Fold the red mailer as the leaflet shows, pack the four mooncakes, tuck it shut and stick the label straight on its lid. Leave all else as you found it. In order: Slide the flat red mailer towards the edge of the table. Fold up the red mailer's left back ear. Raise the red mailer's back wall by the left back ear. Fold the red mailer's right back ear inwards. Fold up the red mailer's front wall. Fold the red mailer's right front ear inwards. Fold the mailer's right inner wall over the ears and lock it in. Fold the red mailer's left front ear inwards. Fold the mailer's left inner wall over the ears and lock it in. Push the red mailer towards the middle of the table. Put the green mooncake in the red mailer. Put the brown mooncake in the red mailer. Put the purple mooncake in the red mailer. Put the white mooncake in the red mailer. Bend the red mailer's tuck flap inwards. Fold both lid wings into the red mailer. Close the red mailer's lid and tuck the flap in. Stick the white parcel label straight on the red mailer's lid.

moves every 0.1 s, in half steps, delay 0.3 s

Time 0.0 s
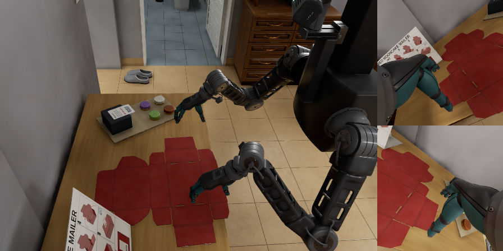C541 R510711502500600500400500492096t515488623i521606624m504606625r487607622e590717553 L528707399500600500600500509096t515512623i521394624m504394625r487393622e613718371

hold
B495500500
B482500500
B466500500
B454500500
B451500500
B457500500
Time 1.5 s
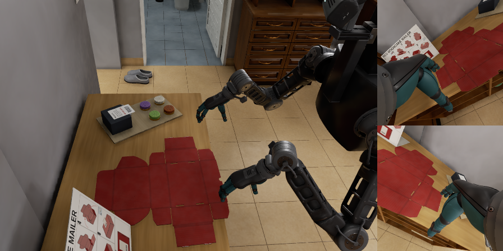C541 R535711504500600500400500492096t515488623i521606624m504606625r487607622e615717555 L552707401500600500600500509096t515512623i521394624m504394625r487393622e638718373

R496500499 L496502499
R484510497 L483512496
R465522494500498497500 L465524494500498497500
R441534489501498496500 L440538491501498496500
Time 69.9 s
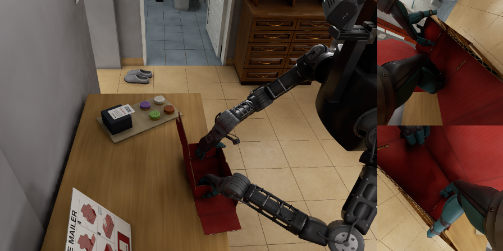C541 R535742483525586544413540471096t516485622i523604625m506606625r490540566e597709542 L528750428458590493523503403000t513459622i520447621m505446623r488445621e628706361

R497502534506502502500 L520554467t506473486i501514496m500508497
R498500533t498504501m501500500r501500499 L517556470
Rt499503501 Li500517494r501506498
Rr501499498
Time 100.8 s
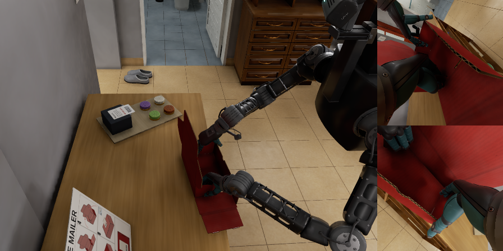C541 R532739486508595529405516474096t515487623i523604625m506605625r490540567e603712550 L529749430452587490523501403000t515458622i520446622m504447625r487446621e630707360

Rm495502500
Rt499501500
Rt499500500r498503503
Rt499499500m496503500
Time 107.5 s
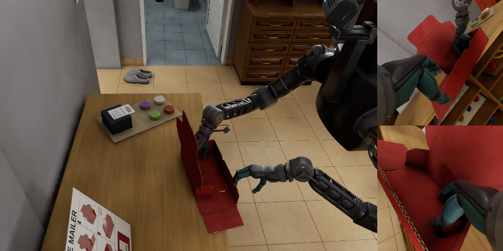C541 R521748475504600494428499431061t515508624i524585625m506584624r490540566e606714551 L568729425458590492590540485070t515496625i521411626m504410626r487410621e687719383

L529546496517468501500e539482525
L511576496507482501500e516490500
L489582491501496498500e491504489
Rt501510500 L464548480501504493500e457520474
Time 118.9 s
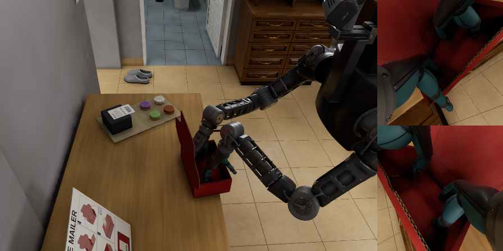C541 R520748475504600494427499431061t515509625i524585625m506584625r490540566e606714551 L544741446540589478592463513096t515512623i521398625m504394625r489393621e610712396

Rt496502499m500520502 Lm502500500r499564473
Li502498500r500560451
Lr499530453
L504502498r501505472
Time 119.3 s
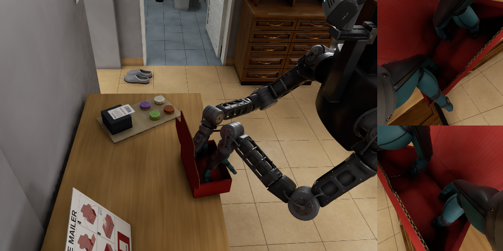C541 R520748475504600494427499431061t515509625i524585625m506584625r490540566e606714551 L544741445540589478592463513096t515512623i523395624m505394625r490430617e610712396

Rm501520502
Lr501500495
hold
R513546506 L503504490495502496500
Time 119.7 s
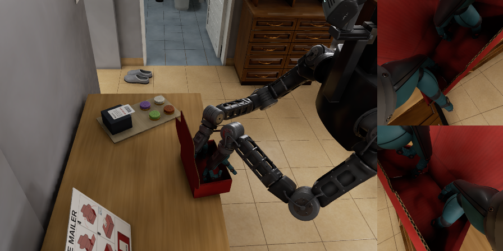C541 R520748475504600493427498431061t515508624i524585625m506584625r490540566e606714551 L545741445539589479592463514096t515512623i524396625m506393625r490460568e610712396

R517546511 L504504474491504492500e484484479
R518546516 L506504465489504491500e482478469
R517546520t495499500 L508504465488502492500
R517546523 L512504468488500495500
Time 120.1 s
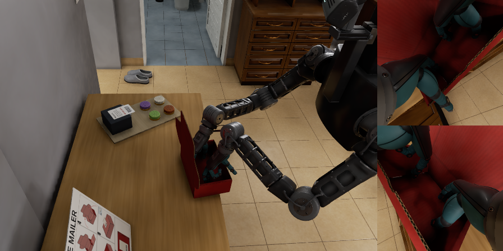C541 R521748476504600493427498431060t515511624i524585625m506587625r490540566e607714551 L545742443541588475591461513096t515512623i524396625m507393625r490460566e608711394

R512546523t493494501m499513503 L513504463490500497500m495501500
R510546519t493491501m497508503 L512504461491498498500m493502501
R507546516t493489500m497504502 L508500462492494501500m490504501
Rt495489500m496498502 L508498465495490503500m489506502
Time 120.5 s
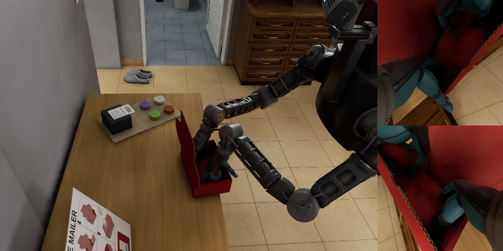C541 R522748478504600493428498431058t517517624i524585625m509595625r490540566e608714553 L545741440542586470591460512096t515512623i525396625m515392624r490460566e607708390

Rt495490500m496493502 L510498472497486503500m487508503
Rm496490502 L509498477499482504500m486510503
R511546518t496491499m495487501r499499499 L508498481500482506500m485512503r500500501
R513548516t496492499m495484501 L507498485504480508500m484513503
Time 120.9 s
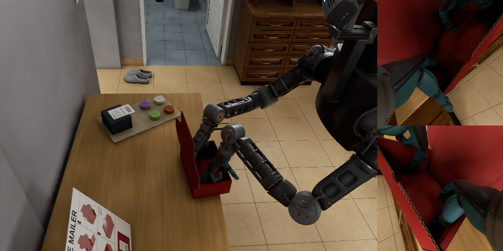C541 R521748478503600493428498431067t514511625i524585625m509601626r491541567e608714553 L545739437539587468592463510096t515512623i525396625m516388623r490460566e608708388

R514546514m495482500 L505498491504478511500m485514503
R517546511m495480500 L507500495504478514500m485514503
R518546507t498497500m497480500 L508502496506480515500m486513502
Rm498482500 L509502492505484512500m486511501
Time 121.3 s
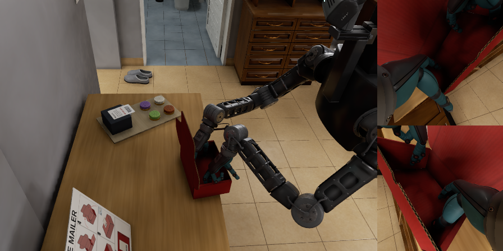C541 R521748477503600493428498430071t513505624i524585625m507596625r490540566e608714553 L545738437535591476594469516096t515512623i524396625m512391624r490460566e610710387

Rt499501500m499485500 Lm487509501
Rt499503500 L510506488m488506500
R521544510t500504500 Lm489504500
Rt500505500m500491501 Lm490503500
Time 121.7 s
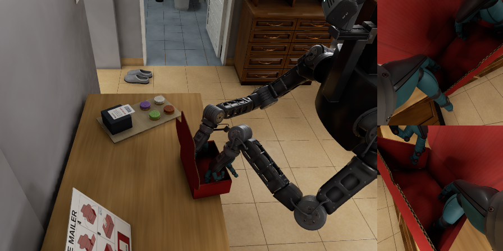C541 R521748477504600493428498431067t513502624i524585625m504584624r490540566e607714552 L544737439528595483595476520096t515512623i524396625m505399626r490460566e613712386

R522544508t500507501m500492502 L513508490494494492500m491502500
R522546508t501508501 L519510503489498482500m491501500
R523548507t501509501m501493502 L519516511487504476500m491500500
R523550507t501511500m501494502 L517526511488508474500m495501500e472488524
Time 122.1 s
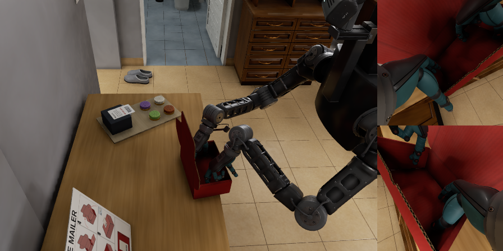C541 R521748477504600494428498431067t513502624i524585625m504583624r490540566e607714552 L544737439528595483595476520096t515512623i524396625m504399626r490460566e613711387

Rt501512500m501495502 L513532506491506477500m498501501e471484512
R523554507t502514501m502495503 L510532503491504482500m501500501e477484509
R523554509t502515501m502496503 L511524496492502488500m501499500e486488504
R524556515t502517500m502497503 L514516486m502499500e497496495
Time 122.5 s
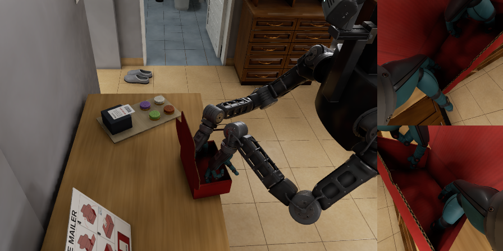C541 R521748477503600494428498431067t514501624i524585625m505582624r490540566e607715552 L546740442540588474592463517096t515512623i524396625m497396625r490460566e607709391

R522556521t502518500m501498503r500501500 L517510477495500496500m502498500
R521556525t502519500m501498503 L518508473
R518556528t501520499m501498503 L518508473494498498500m498499500
R518558531m500498503 L516508475493498496500
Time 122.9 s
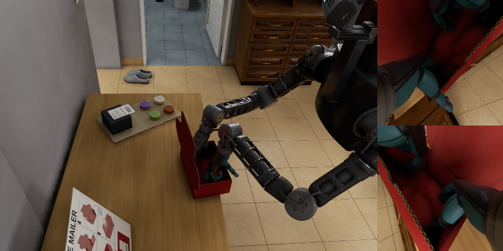C541 R520748477503600494428498431067t515502624i524585625m506583624r490540566e607714553 L546743441544584470590459516096t515512623i524396625m503395625r490460566e605707391

R517558533t500516499m500498503r500499499 L516508475r500500499
Rt499513499m499498503 L514506475m493500501
Rr500498499
Rt497507500m499498504r500497499 Lm492501501
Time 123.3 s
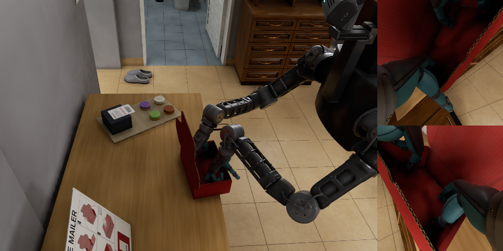C541 R521748478503600495428499431058t517512624i524585625m507584625r490542567e607714553 L547742439543583466590459513096t515512623i524396625m509393625r489460567e606707389

Rt497506500m498498504
Rt496505500 Lm492502501
Rt496503500r499496499 Lm491502501r502501499
Rt495502500m498499503r499496498 L511508478494488498500e498494490
R514558530498500487500t495501500m498499503 L511508478491488495500e483480486
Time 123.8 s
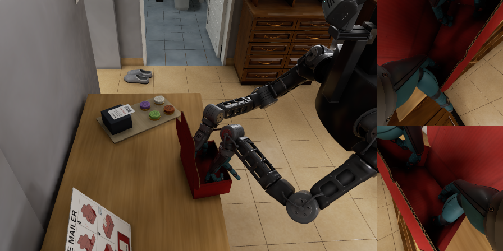C541 R521748478502600495428498431055t517514624i524585625m507585625r491542567e607714553 L548742439543583465590458512096t515512623i524396625m508393625r489459567e605707389

Rt495500500m498499503r499496498 L509508477490486494500m491503500r502501498e476472482
R515558531495502488500t495499500m498500503r499496498 L508508475491484492500e475468484
R515556531495502488500t495499500r498496498 L508508475491486492500r502500498e476468485
R515556531495502488500t495498500m499501503 L508506472488486492500e478468486
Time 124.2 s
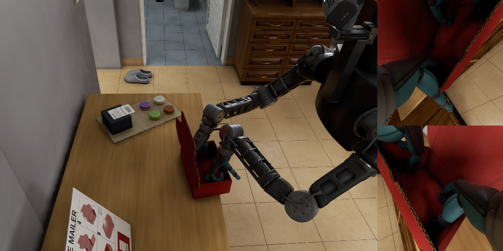C541 R521748478503600494428498430056t517514624i524585625m506584625r491541567e607714553 L547742439545581462589456514096t515512623i524396625m507393625r490460566e602703388

Rt495497500 L509504471490486494500e483474486
R514556533495500488500t496496500m500502503 L509504471491486498500m493503501r501499500e489480485
Rt496495500m501502503 L510504469493484499500r501499501e496488486
Rt496494500m501503503r498496499 Le500496487
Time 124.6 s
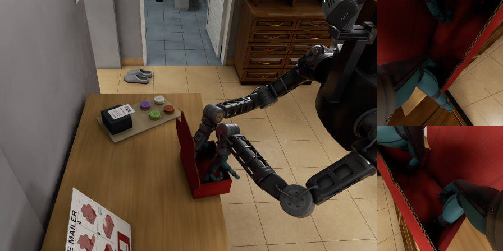C541 R521748477504600492428497431056t515513624i524585625m505584625r490541566e607714553 L547742438550576459587453517096t515512623i524396625m506393624r490460565e596696387

Rt496493500 Lm492504502
Rm502504502 L510506469496486499500r501500502
Rt495492500
Rt495491500
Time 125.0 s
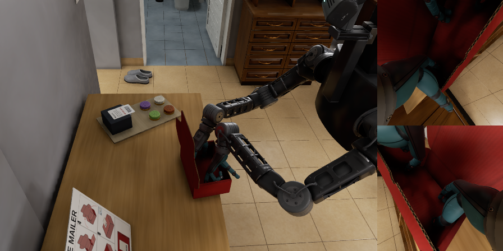C541 R521748477503600492428497431056t515513624i524585625m505584625r490541566e607714553 L547741438550576458587453518096t515512623i524396625m506392625r490460565e594694387

Rt495490500m503505503 Lr501499501
Rt495489500r498495499 Lm492506501
Rt495488500 Lr500499501
Rt495487500m503506503
Lm492506502r500498501
Rt495487499m503508502 L509506471497484500500m491507502
R518558528496500489500t495486499m504508502r497497499 L505500475502484504500
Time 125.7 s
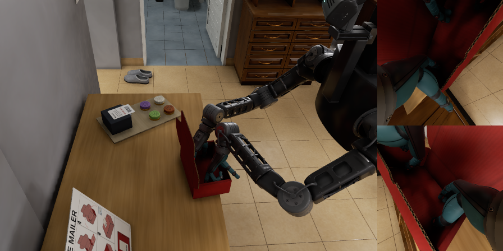C541 R521748477504600493428497431057t516512624i524585625m505583625r490540567e607714553 L547741438550576458587453518096t515512623i524396625m507392625r490460566e594694387

R519556524498500490500t494485499 L502494479504484508500m491508501r501499502
R520556520498500490500m504509503 L501490480505484512500
R521556518t495485499 L503490481507482516500
R523558517499498489500m503509503 L504490480510482519500
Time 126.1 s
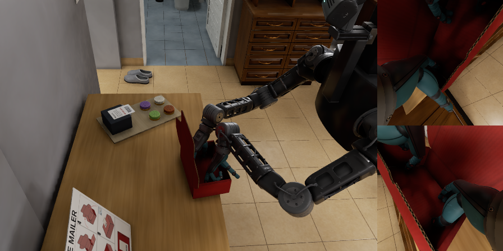C541 R520748477503600494427498431058t515511624i524585625m506584624r490540567e607714553 L547740439548578461588455518096t515512623i524396625m505394626r490459566e595694386

R522556514 L505490478510482519500m495502500
R524558512t497492499m503510504r498498498 L505490475513484519500r502500500
R524558512500498487500t497494499m503511504r499499498 L506490474514486520500m498499500
R523558509502498488500 L509492474513486522500m499498499
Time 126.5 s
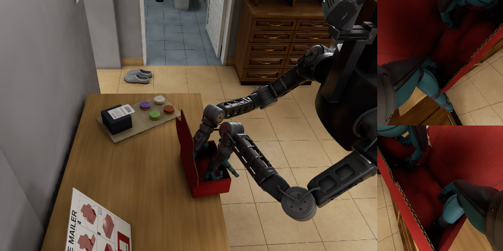C541 R520748477502600494427497432065t513504624i524585625m507583624r489539567e607714553 L545739440540587471592465519096t515512623i524396625m500399626r489458568e597695381

Rt500496500m503511504 L510498485513488519500m498497499r500501499
Rt501498500r499500499 L508502494507490511500m496497499r499501499
Rt502499500m501508503
Rt502501500m500506503r500501499 Lm497497500
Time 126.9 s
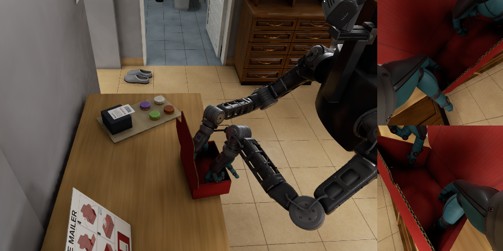C541 R521748477502600494427498431069t511502624i524586625m508588625r489539566e607714552 L545738438529594482595474520096t515512623i524396625m505397626r491459567e602697375

Rt503502500
Rt504502501m500505503 L505504494m497496500
Rt504503501 L502510491499498502500
Rt505504501m499503503 L501514490m497495499
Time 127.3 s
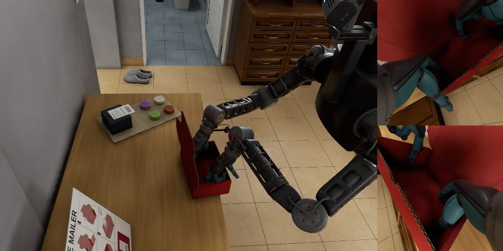C541 R521748477502600494428497431069t512503624i524586625m508589625r489540566e607714553 L545738438529594482594475521096t515512623i524396625m506396626r490460566e603697374

Rt506505500 L504516493
Rt506506500m498502503r501500500 L508518496498498499500m496495499
Rt506507501m498501504 L513520498m496495499
Rt506507501m498500504 L514524499
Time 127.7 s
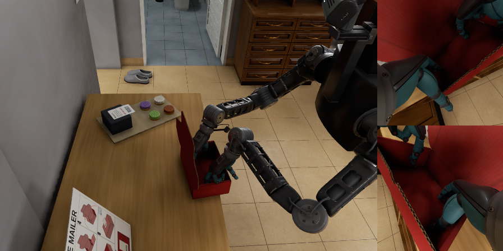C541 R521748477503600494428498431068t513504624i524586625m508589625r489540566e607714553 L544739437528594482595476521096t515512623i524396625m506394625r490460566e603698374

L516528500
Rt504507501m497499503 L518534500
Rt504507500 L521538500r499499501
Rm497499502 L523542501m497496499
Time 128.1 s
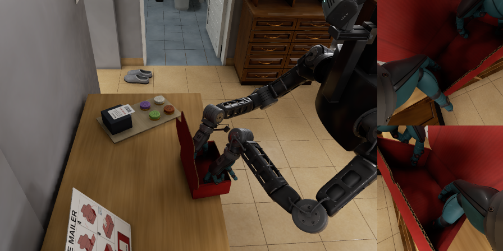C541 R520748477503600493428497430065t516506624i524586625m508588626r490540566e607714553 L544740437526595481595478522096t515512623i524396625m506394625r491460565e604698374

Rm496499502
Rt503508500m496498502 Lr498499502
R525556514t504509501 L526540501
hold
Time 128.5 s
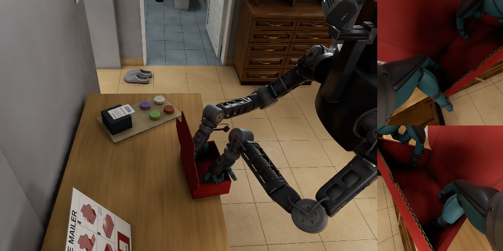C541 R520748477503600493428497430066t515506624i524586625m508587626r490540566e607714553 L543740437524595480596480522096t515512623i524396625m506394625r491461565e604698375

Rt504510501m496497502 Lr498498503
L527544502
Rt504511500 L527548502m496496500
Rm497496502 L529552503r498498503
Rt505512500 L529556503r498497504
Rm497495502
